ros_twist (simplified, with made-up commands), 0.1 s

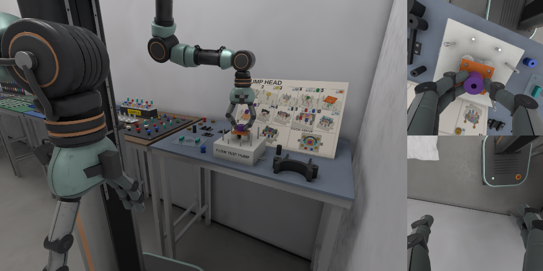R 182 -290 137, 0 0 -100, 0 100 0, 126, tips 0 -75 146, 12 74 147, -12 74 147. L 290 314 118, 0 0 -100, -100 -8 0, 20, tips 0 19 145, 12 -18 146, -12 -19 146. Base. Camera 392 -471 374, -28 89 -35, 95 30 -2

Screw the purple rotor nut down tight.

right_twist: {linear: {x: 0.000, y: 0.000, z: 0.000}, angular: {x: 0.00, y: 0.00, z: 0.00}}
right_gripper: {position: 0.126}
right_thumb: {thumb_x: 0.000, thumb_y: 0.000, thumb_z: 0.000}
right_index: {index_x: 0.000, index_y: 0.000, index_z: 0.000}
right_middle: {middle_x: 0.000, middle_y: 0.000, middle_z: 0.000}
left_twist: {linear: {x: 0.000, y: 0.000, z: 0.000}, angular: {x: 0.00, y: 0.00, z: -2.06}}
left_gripper: {position: 0.005}
left_thumb: {thumb_x: 0.000, thumb_y: 0.000, thumb_z: 0.000}
left_index: {index_x: 0.000, index_y: 0.000, index_z: 0.000}
left_middle: {middle_x: 0.000, middle_y: 0.000, middle_z: 0.000}
cmd_vel: {linear: {x: 0.000, y: 0.000}, angular: {z: 0.00}}
